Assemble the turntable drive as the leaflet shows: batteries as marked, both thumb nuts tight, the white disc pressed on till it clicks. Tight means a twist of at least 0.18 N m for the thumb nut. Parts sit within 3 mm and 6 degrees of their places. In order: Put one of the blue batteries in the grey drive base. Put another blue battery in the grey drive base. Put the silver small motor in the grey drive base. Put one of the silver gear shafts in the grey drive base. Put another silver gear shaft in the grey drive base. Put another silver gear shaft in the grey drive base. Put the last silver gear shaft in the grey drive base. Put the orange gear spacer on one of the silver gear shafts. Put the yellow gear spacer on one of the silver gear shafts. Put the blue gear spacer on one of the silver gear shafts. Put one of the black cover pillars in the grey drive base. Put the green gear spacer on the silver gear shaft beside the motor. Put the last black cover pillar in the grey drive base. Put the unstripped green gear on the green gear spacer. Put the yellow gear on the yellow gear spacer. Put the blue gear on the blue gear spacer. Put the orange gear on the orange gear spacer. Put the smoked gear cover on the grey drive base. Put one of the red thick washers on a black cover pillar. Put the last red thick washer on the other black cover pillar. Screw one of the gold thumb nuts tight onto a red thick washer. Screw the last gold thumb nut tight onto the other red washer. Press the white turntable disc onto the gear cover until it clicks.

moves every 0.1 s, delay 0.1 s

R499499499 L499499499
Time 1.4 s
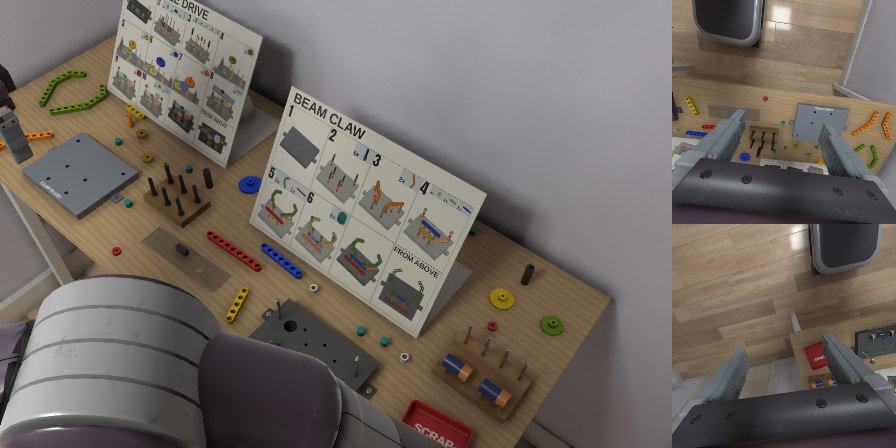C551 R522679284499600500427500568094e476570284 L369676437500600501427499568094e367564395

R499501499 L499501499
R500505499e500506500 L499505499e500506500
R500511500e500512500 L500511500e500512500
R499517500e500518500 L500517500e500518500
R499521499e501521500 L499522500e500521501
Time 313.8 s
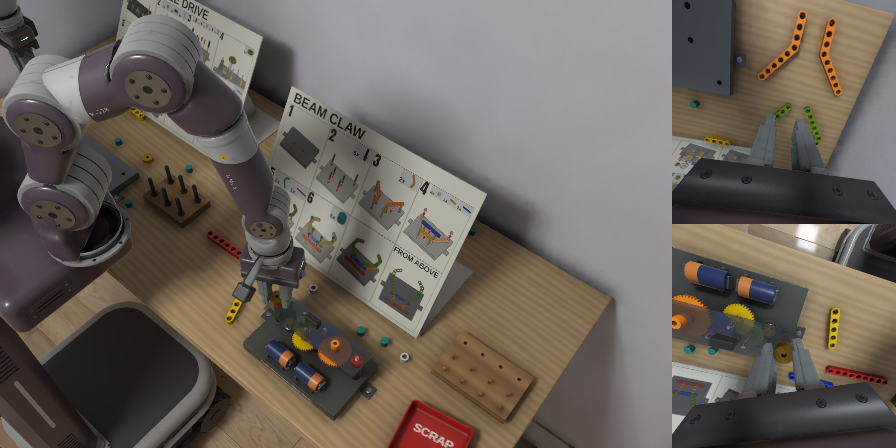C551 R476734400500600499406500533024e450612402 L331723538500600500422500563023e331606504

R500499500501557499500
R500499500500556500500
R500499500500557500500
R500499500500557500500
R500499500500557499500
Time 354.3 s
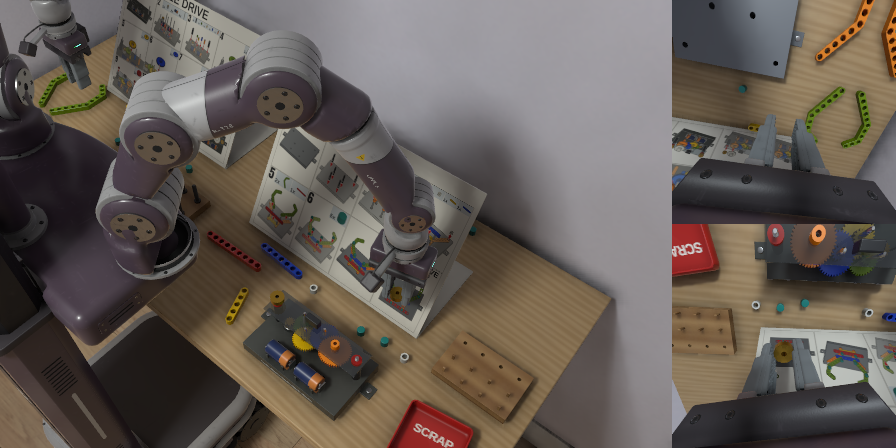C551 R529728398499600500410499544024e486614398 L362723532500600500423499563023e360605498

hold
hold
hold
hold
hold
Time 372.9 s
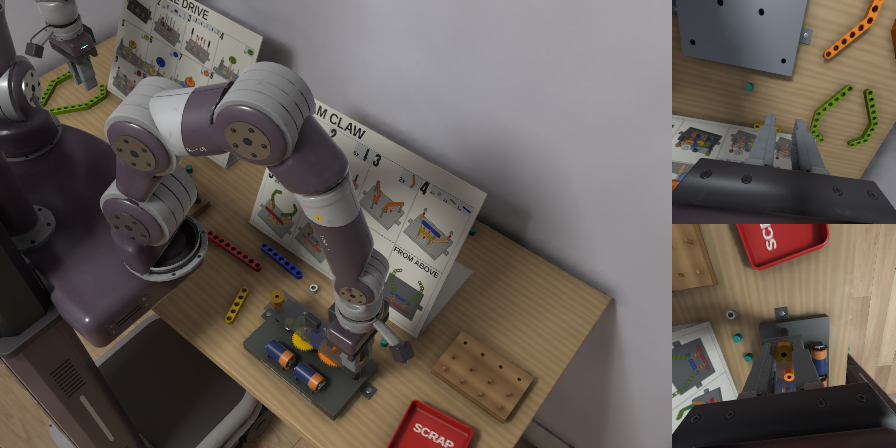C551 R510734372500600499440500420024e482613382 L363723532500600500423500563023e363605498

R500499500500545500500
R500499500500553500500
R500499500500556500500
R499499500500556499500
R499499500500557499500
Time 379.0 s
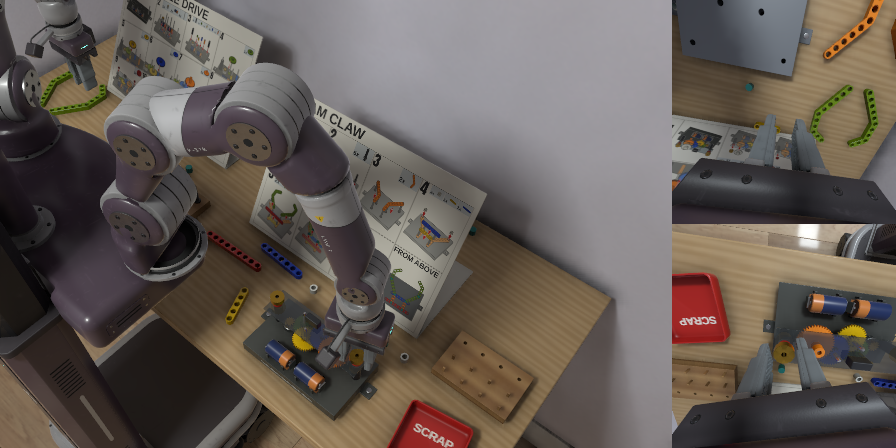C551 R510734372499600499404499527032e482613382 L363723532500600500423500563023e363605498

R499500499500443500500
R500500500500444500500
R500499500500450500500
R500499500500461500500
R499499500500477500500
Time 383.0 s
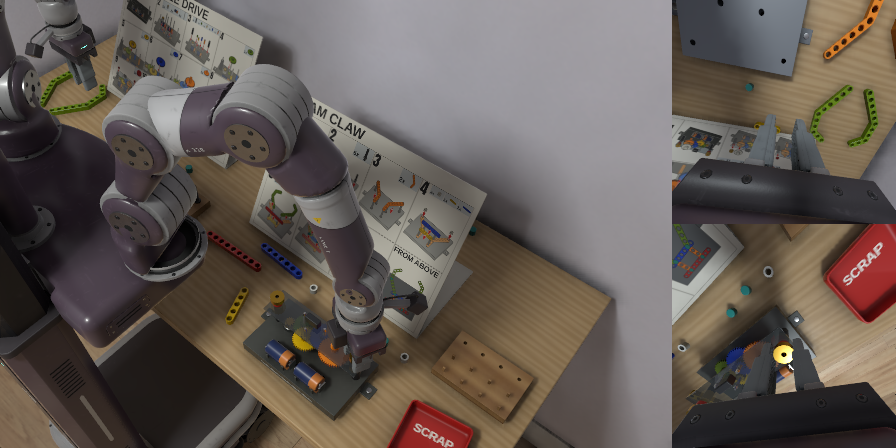C551 R510734372500600500529500404024e482614382 L363723532500600500423500563023e363605498

R500498500500528500500
R500498500500511500500
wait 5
R500497500
hold
hold
R500497500500500499514
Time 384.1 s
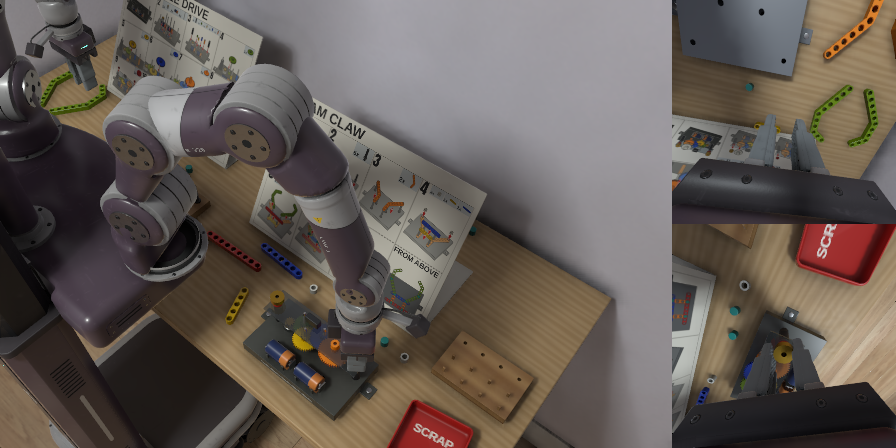C551 R510734372500600500495500400024e482614382 L363723532500600500423500563023e363605498

R500497500500500499508
R499498501500500500500
R499500500
R499500500500496500500
R499501500500488500500
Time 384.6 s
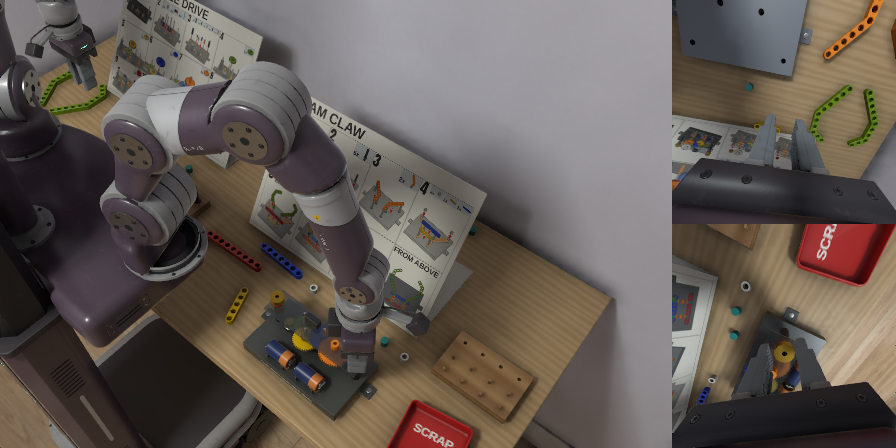C551 R510733372500600500495500400032e481613382 L363723532500600500423500563023e363605498

R499500500500479500500
R500500500500470500500
R500499500500460500500
R499499500500450500500
R499499500500445500500
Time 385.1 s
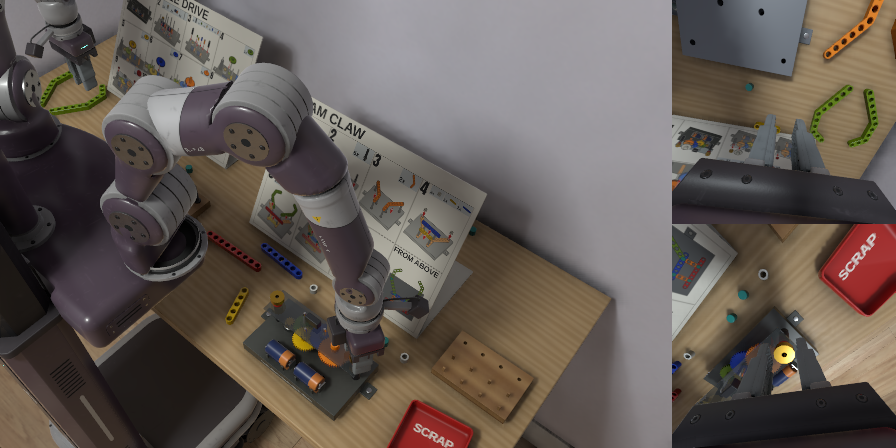C551 R510734372500600500538500408032e482614382 L363723532500600500423500563023e363605498

R499500500500444500500
R500500500500443501500
R500499500500442501500
R500499500500443500500
R499499500500443500500
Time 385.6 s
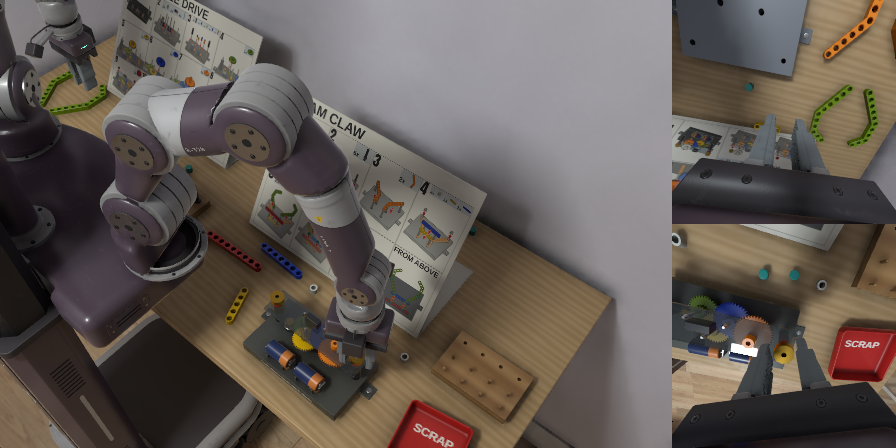C551 R510734372499600500599501485032e482614382 L363723532500600500423500563023e363605498

R499499500500442500500
R499499500500444500500
R499500499500444500500
R500500499500443501500
R500499500500443501500
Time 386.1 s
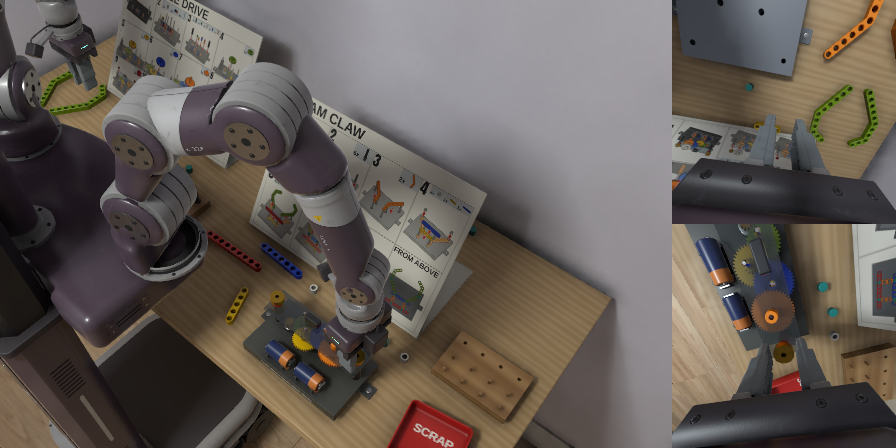C551 R510734372500600500563500577032e482613382 L363723532500600500423500563023e363605498

R500499500500443500500
R499500500500443500500
R499500500500443500500
R499499500500443500500
R499499499500444500500
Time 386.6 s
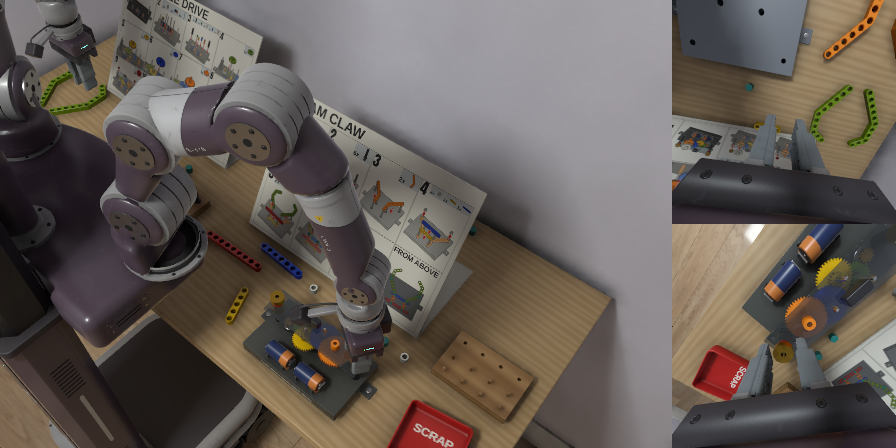C551 R510734372499600500464500593032e482614382 L363723532500600500423500563023e363605498

R500499499500443500500
R500500500500443500500
R500500500500443500500
R499499500499443500500
R499499500499443500500
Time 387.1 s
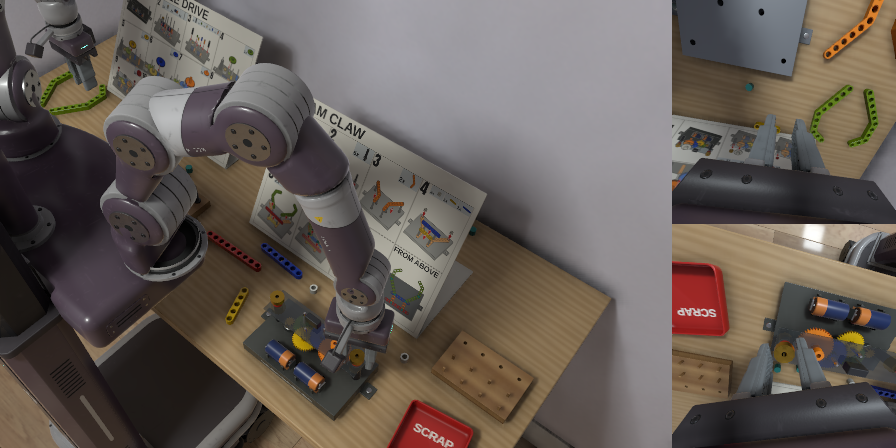C551 R510734372500600500401500517032e482614382 L363723532500600500423500563023e363605498

R499499500500443500500
R500500500500447500500
R500500500500455500500
R499499500500468500500
R499499500500485500500
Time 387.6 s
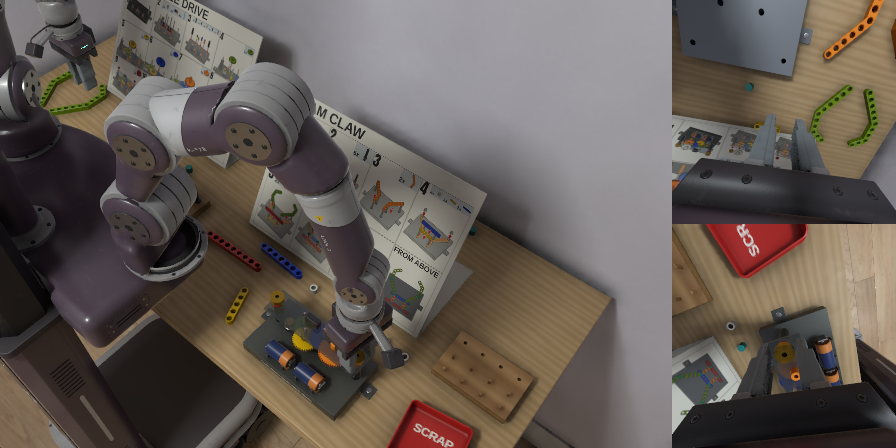C551 R510734372500600499430499428032e482613382 L363723532500600500423500563023e363605498

hold
hold
R500499500500500500468
hold
R500499500
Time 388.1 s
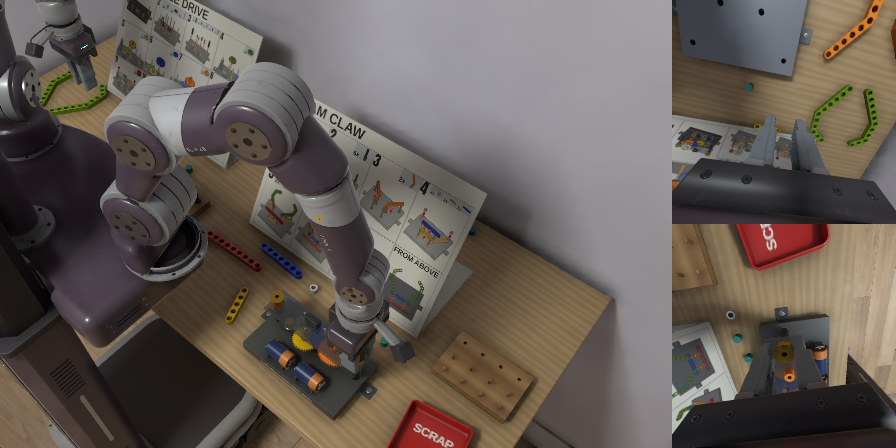C551 R510734372500600499441499420024e482613382 L363723532500600500423500563023e363605498

hold
R500499500500511500500
R500499500500529500500
R500499500500544500500
R500499500500553500500
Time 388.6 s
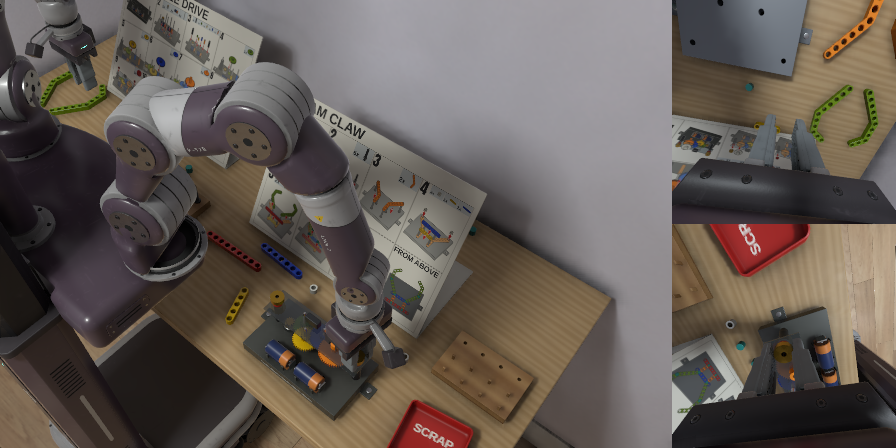C551 R510734372500600499421499439024e482613382 L363723532500600500423500563023e363605498

R500499500500556499500
R500499500500557499500
R500499500500557500500
R500499500500557500500
R500499500500556500500
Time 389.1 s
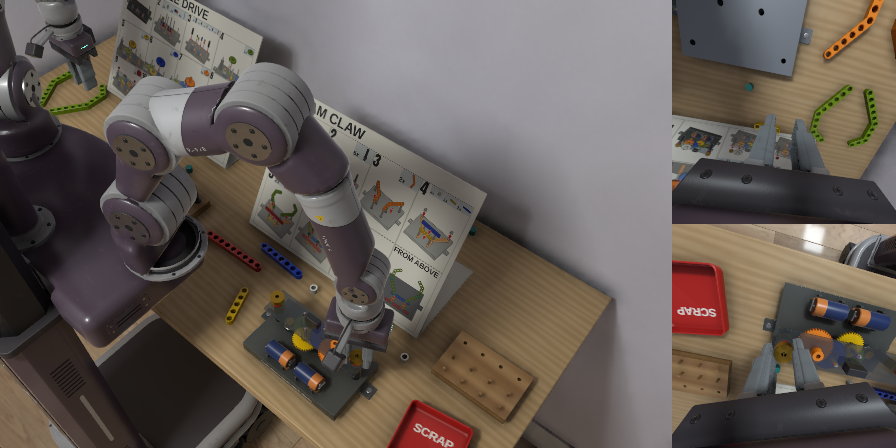C551 R510734372499600499407500535024e482613382 L363723532500600500423500563023e363605498

R499499500500557500500
R499499500500558499500
R499499500500557499500
R499499500500557500500
R499499500500557500500
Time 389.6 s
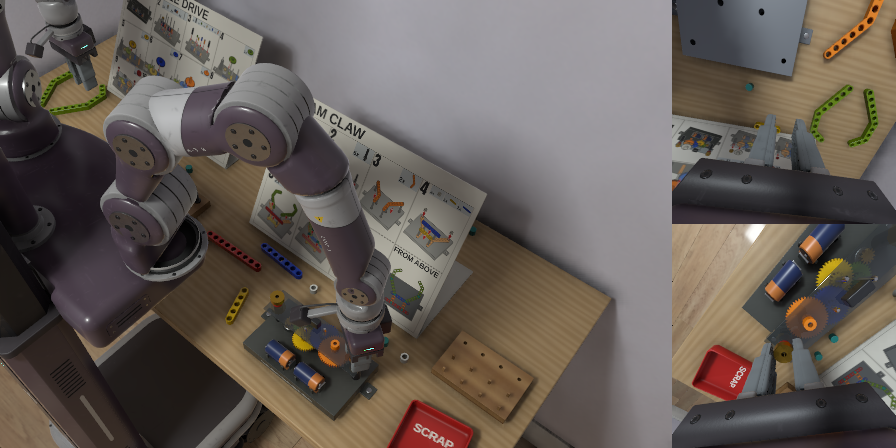C551 R510734372499600500483500599024e482614382 L363723532500600500423500563023e363605498

R499499500500557500500
R499499500500558500500
R499499500500558500500
R500499500500557500500
R500499500500557500500
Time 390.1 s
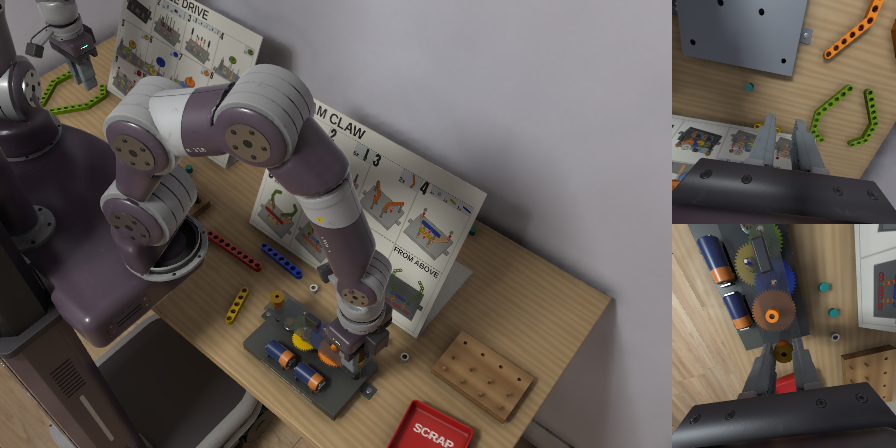C551 R510734372499600500577501564024e482614382 L363723532500600500423500563023e363605498

R500499500500557499500
R500499500500557499500
R500499500500493500500
hold
hold
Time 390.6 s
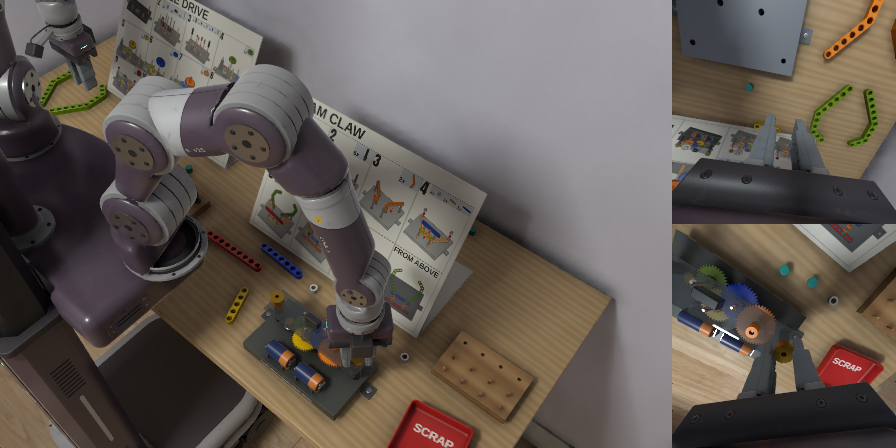C551 R510734372499600500598501521025e482614382 L363723532500600500423500563023e363605498

hold
hold
R500499500500505500500
R500499500500511500500
R500499500500514500500
R500499500500514500500
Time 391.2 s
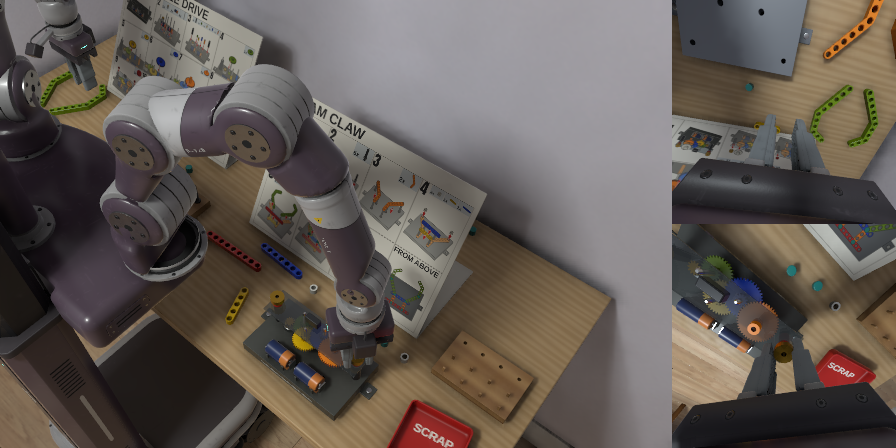C551 R510734372499600500599501517024e482614382 L363723532500600500423500563023e363605498

R500499500500509500500
hold
hold
R500500500500522500500
R500500500500544500500
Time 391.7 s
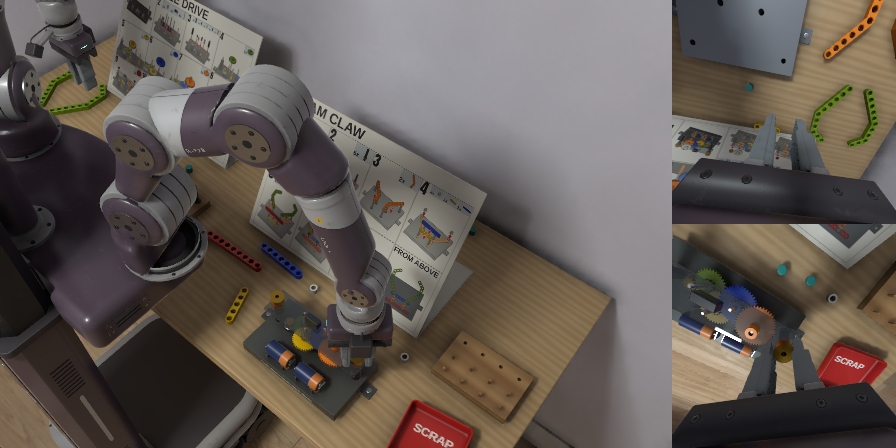C551 R510734372499600500600501504024e482614382 L363723532500600500423500563023e363605498

R500499500500554500500
R500499500500554500500
R500499500499555500500
R500500500499554500500
R500500500500554500500
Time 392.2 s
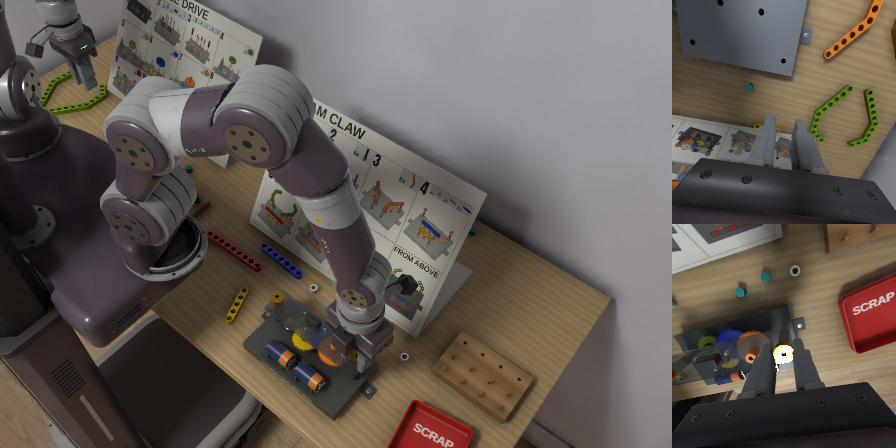C551 R510734372499600501565501424025e482614382 L363723532500600500423500563023e363605498

R499500500500550500500
R499500500500532500500
R499499500500512500500
hold
R499499500500501500500
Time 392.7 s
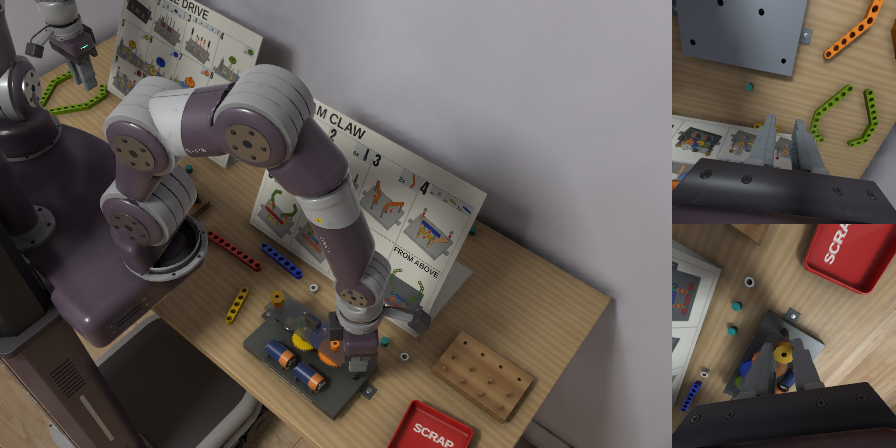C551 R510734372500600501504501400025e482614382 L363723532500600500423500563023e363605498

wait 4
R499500500
hold
hold
R499500500500500500514
R499500500500500500509
hold
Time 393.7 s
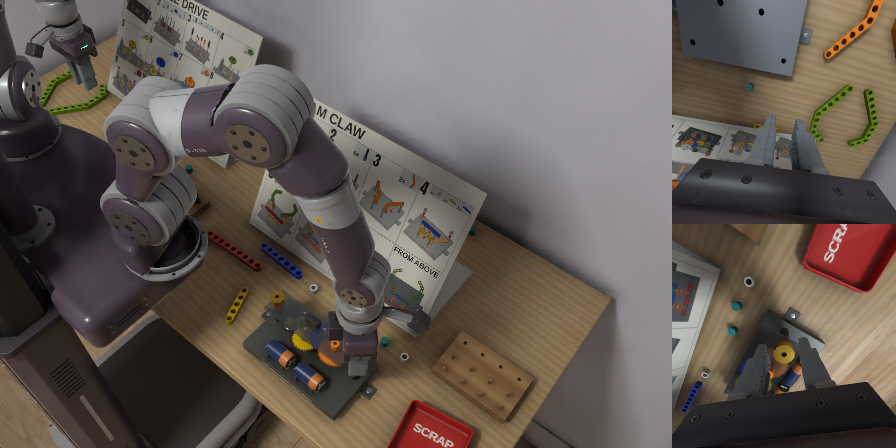C551 R510734372499600500504501400038e482614382 L363723532500600500423500563023e363605498

hold
R499493500
R499482500500498500500
R499479500500494500500
R500486500500489500500
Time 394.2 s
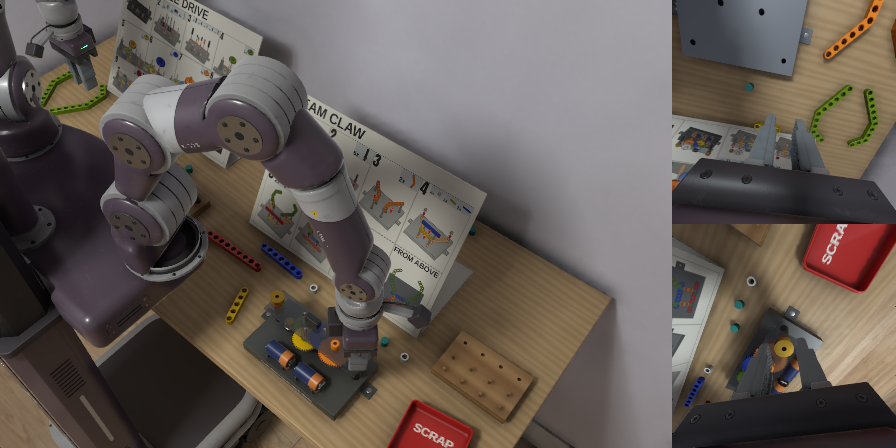C551 R510730372500600500506500400033e480611383 L363723532500600500423500563023e363605498

R500493499499487500500
R500498499499489500500
R500499500500486500500
R500500500500479500500
R499499500500467500500
